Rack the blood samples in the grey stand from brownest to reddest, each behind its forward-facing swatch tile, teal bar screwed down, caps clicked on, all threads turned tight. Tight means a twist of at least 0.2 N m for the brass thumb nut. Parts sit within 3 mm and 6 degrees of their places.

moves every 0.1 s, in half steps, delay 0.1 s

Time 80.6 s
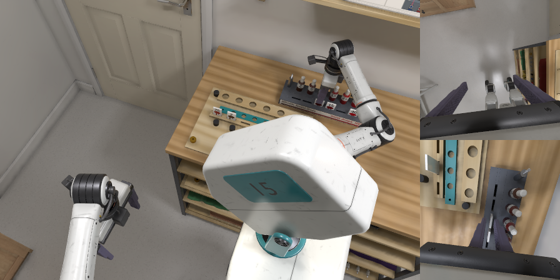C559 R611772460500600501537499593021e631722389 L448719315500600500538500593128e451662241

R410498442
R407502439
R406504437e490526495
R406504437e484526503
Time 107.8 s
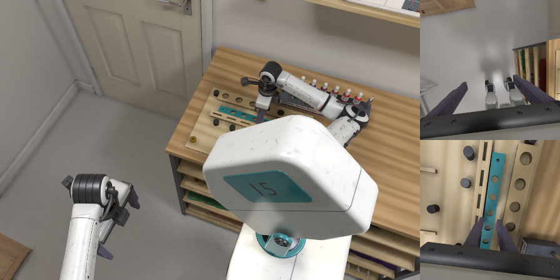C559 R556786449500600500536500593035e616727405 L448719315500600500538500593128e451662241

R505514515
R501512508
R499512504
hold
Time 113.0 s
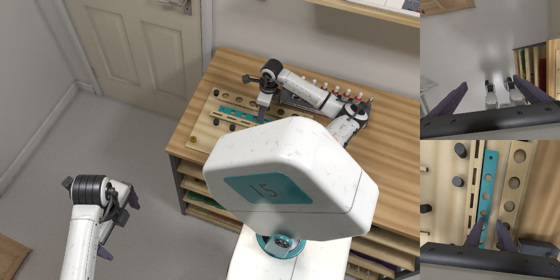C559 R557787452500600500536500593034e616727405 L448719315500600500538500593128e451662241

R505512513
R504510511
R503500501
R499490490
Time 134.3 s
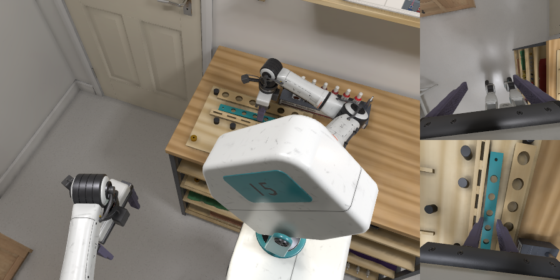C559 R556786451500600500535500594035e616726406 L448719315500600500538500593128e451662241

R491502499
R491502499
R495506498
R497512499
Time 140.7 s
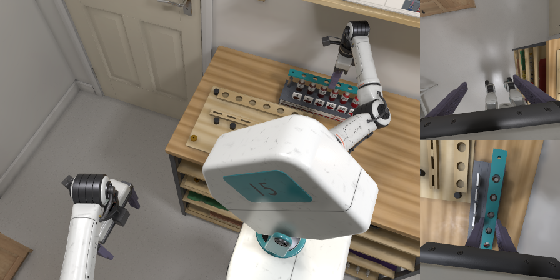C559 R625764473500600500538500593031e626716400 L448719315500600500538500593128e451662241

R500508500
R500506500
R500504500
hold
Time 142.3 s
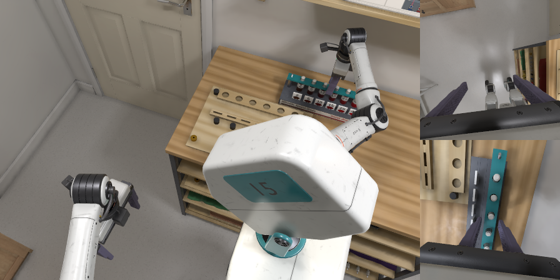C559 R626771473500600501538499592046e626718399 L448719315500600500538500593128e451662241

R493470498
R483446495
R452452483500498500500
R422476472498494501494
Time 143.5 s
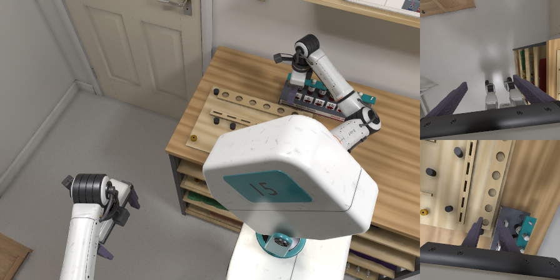C559 R578767456500600501526499596040e622724400 L448719315500600500538500593128e451662241

R401518465498492501500
R401518467498492501500
R401518467501492502500
R401518465501492502500
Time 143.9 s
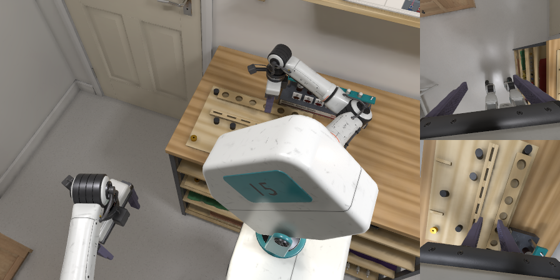C559 R556771449501600501520499598040e616722408 L448719315500600500538500593128e451662241

R401516465499492503500
R400516467499492503500
R400518467499492503500
R399518465499492503500
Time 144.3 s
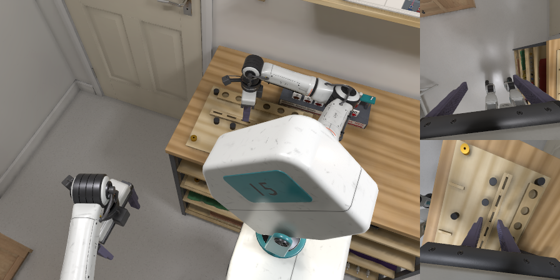C559 R537775442501600500515499599040e608717416 L448719315500600500538500593128e451662241

R401516467499492503500
R407514469501492502500e408368547
R407514471501494504500e388374531
R402518468499494503500e374404514
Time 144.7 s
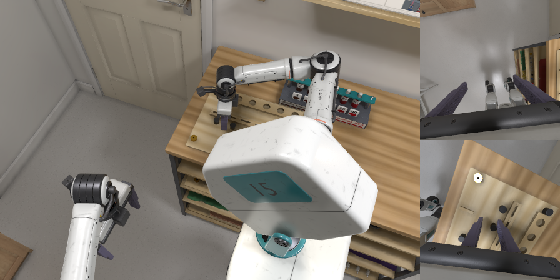C559 R514778435502600501509499600040e583686430 L448719315500600500538500592128e451662241

R399518465497492503500e372434502
R399518465499492504500e373452489
R414518471499494504500e387460480
R435518478499496503500e411470476
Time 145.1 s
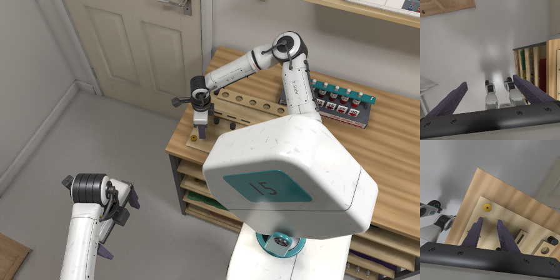C559 R493783427501600500504500600040e555673428 L448719315500600500538500593128e451662241

R463512490e450484484
R487506498
hold
hold
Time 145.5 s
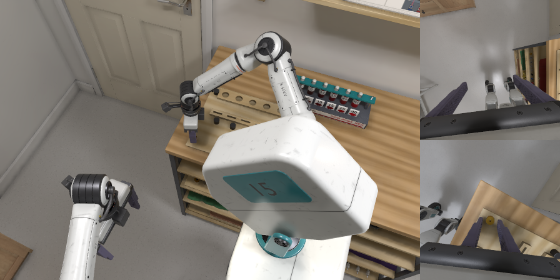C559 R488785426501600500503500600040e548672426 L448719315500600500538500592128e451662241

hold
Re511512507
Re522528514
Re524534515
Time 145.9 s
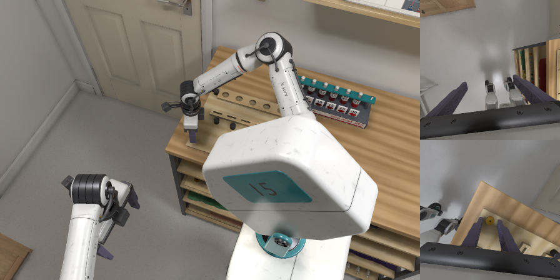C559 R488784426500600500503500600040e550675427 L448719315500600500538500593128e451662241

R500500500e521530512
Re513524508
hold
hold
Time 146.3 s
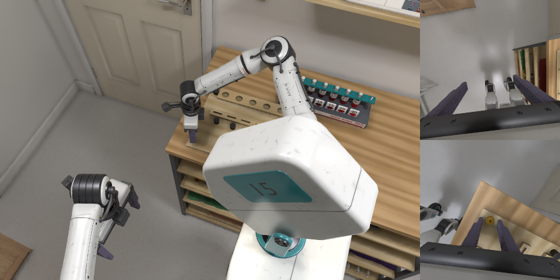C559 R488784426500600500503500600040e553680429 L448719315500600500538500593128e451662241

hold
R500520500
R501538502501500502460e477500495
R501530502
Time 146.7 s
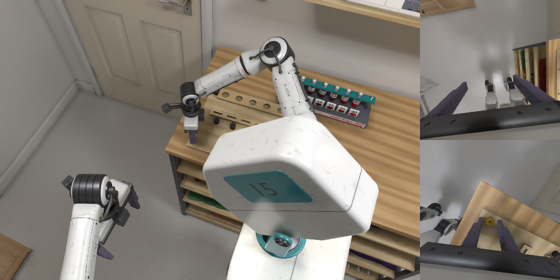C559 R488789426500600500503500600040e551680429 L448719315500600500538500593128e451662241

hold
hold
hold
hold
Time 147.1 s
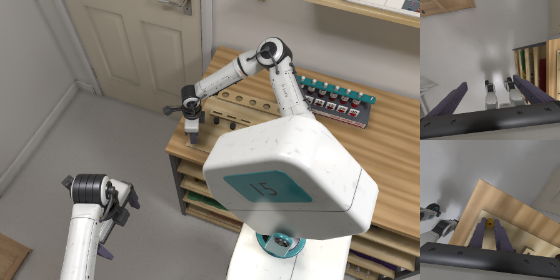C559 R488790426499600500503500600023e550680429 L448719315500600500538500593128e451662241

R503496501500498500500
R516478509500494500500e515480499
R535462522500490500500e531462498
R560462538499480498500e563474504
R581472550499472498500e594502509
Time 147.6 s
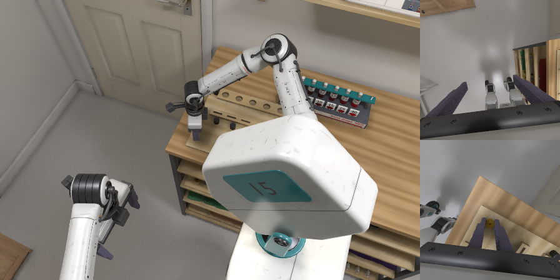C559 R492785428499600500498500600023e555675429 L448719315500600500538500593128e451662241

R589480556499468498500
R589482556501468497500
R585482551501470497500e617576495
R578482547501472497500e609618485
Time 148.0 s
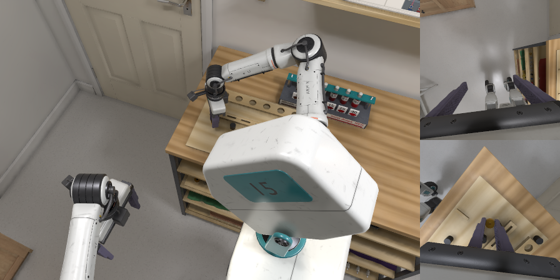C559 R513779441499600500473500596023e585686429 L448719315500600500538500592128e451662241

R578484549501470497500e588642472
R585482555501468497500e567624462
R594480558501468497500e552584461
R599480559502470495500
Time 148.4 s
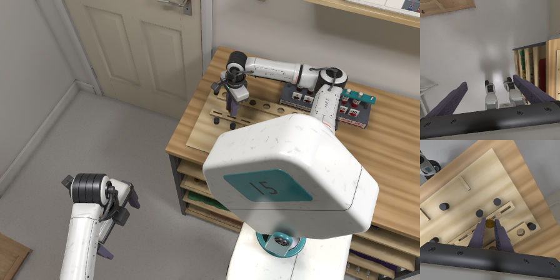C559 R530775452498600499451499587023e602713421 L448719315500600500538500593128e451662241

R597478559502470495500
R595478560501468496500
R593478559501468497500
R593478559501468497500
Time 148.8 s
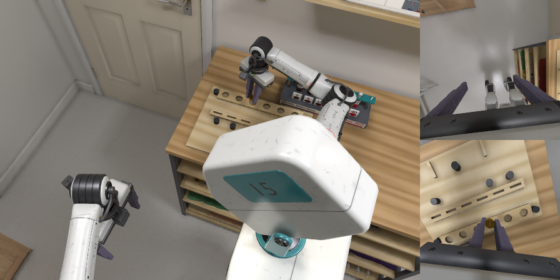C559 R551771464499600499431500572023e608718416 L448719315500600500538500593128e451662241

R594478558501468497500
R595476560501468497500
R593476559503468497500
R593476559503466497500
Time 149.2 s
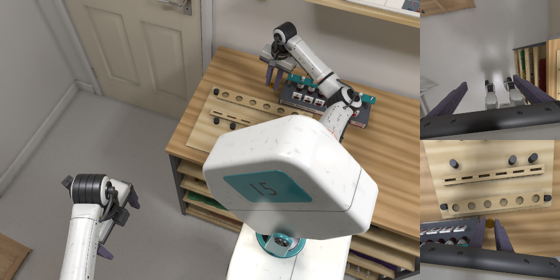C559 R571766477498600499415499553023e610717415 L448719315500600500538500593128e451662241

R582480554501472497500
R568490544501482497500
R544496529
R519496512503498497500
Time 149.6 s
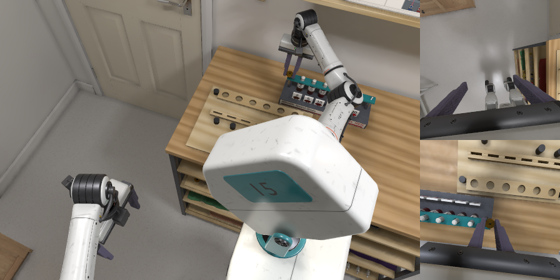C559 R586764486499600499407499538023e609713417 L448719315500600500538500593128e451662241

R504496505
hold
hold
hold
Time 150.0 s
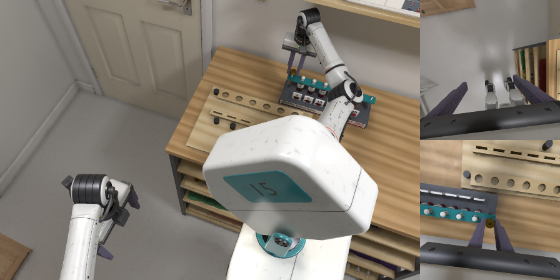C559 R588763487500600500407500537023e609712417 L448719315500600500538500593128e451662241

R500502500
R500506500
R500508500
R500506500
R500506500
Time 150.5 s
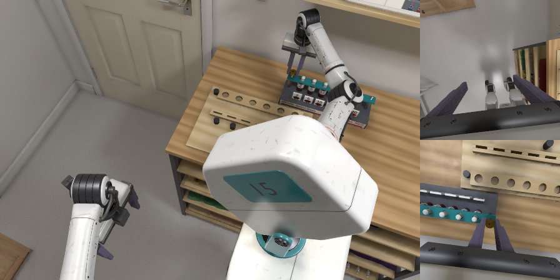C559 R588765487500600500407500537023e609712417 L448719315500600500538500593128e451662241

R500506500
hold
hold
hold
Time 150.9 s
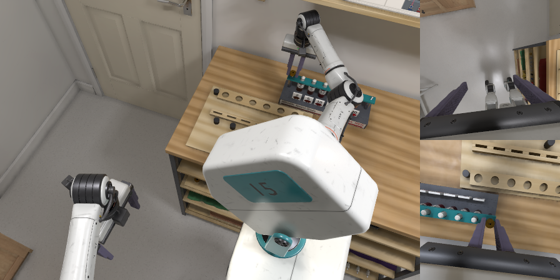C559 R588766487500600500407500537023e610713417 L448719315500600500538500593128e451662241

R500510500
R500516500500508500505
R500512500500544500500
R500504500500584500500
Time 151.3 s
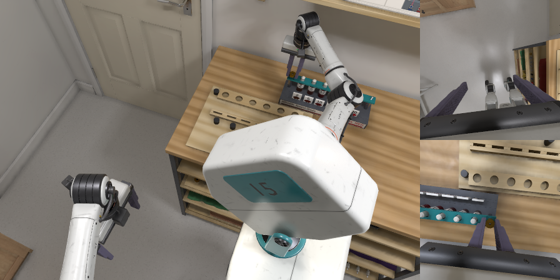C559 R588767487500600500413500550023e609714417 L448719315500600500538500593128e451662241

R500504500500604500500
R500504500500608500500
R500504500500606500500
R500504500500606500500
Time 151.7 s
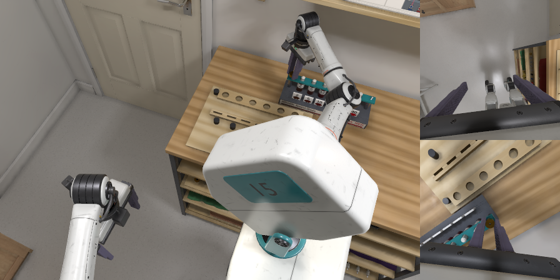C559 R588768487500600500475500597023e608715417 L448719315500600500538500593128e451662241

R500504500500608500500
R500504500500608500500
R500504500500606500500
R500504500500606500500
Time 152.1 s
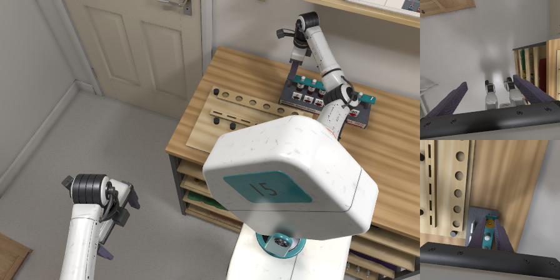C559 R589768487500600500553500585023e607717417 L448719315500600500538500593128e451662241

R500504500500608500500
R500504500500608500500
R500504500500606500500
R500504500500606500500e502500499
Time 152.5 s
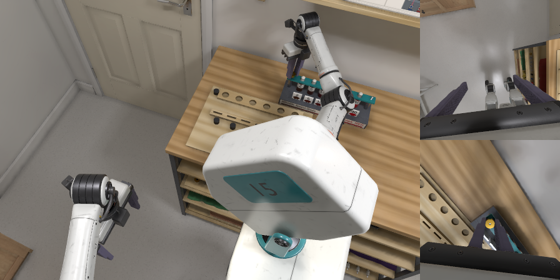C559 R589768487500600500595500530023e606719417 L448719315500600500538500593128e451662241

R500504500500608500500
R500504500500608500500
R500504500500606500500e504498499
R500504500500606500500
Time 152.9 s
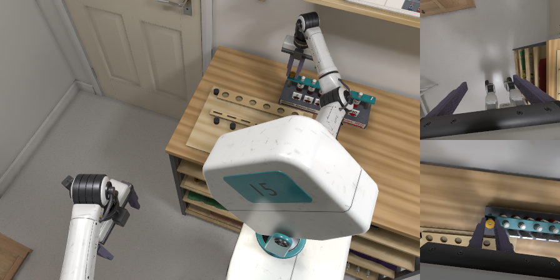C559 R589768487500600500582500443023e606720417 L448719315500600500538500593128e451662241

R500504500500608500500e504496501
R500504500500608500500
R500502500500606500500
R500502500500606500500e501498502
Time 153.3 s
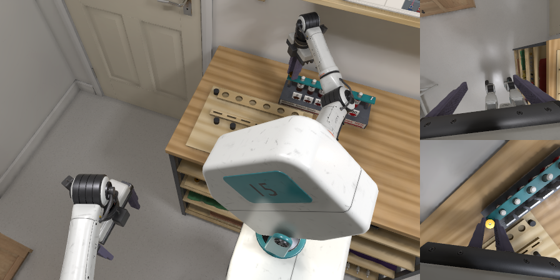C559 R589768487500600500515500401023e605720417 L448719315500600500538500593128e451662241

R500502500500608500500
R500502500500608500500
R500502500500606500500
R500502500500596500510
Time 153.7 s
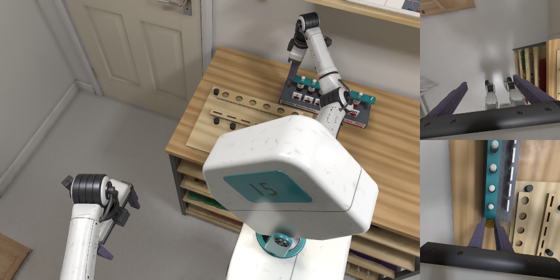C559 R589768487500600501438500422023e604721417 L448719315500600500538500593128e451662241

R500502500498554501500
R500502500498504501500
R500502500500452500500
R500502500500412500500
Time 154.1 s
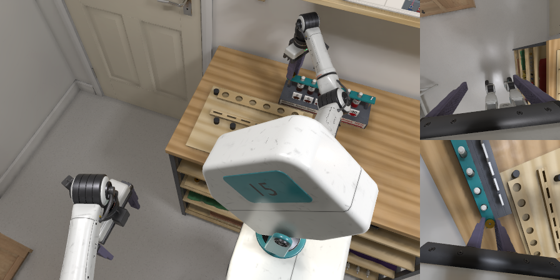C559 R589768487500600500432500427033e604722417 L448719315500600500538500593128e451662241

R498500501500396500500
R500500500500394500500
R500498500500394500500
R498498501501396502500
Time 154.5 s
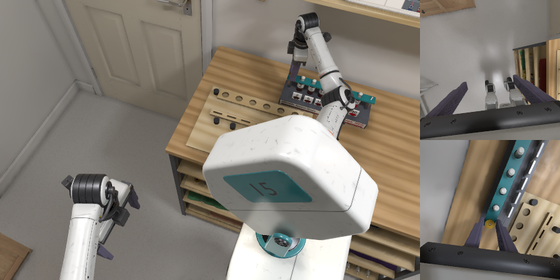C559 R589768487500600500506500400033e607718417 L448719315500600500538500593128e451662241

R500500500500396500500
R500500500500394500500
R500500500500394500500
R500500500500396500500
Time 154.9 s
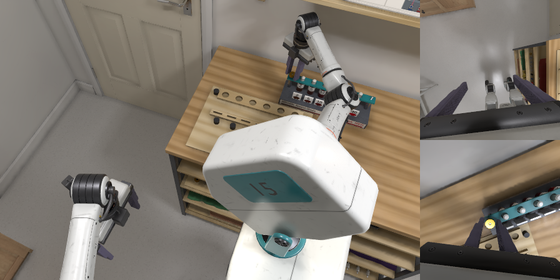C559 R588768487500600500576500435033e608716417 L448719315500600500538500593128e451662241

R501500502501396502500
R501500502501394502500
R500500500500394500500
R500500500500394500500
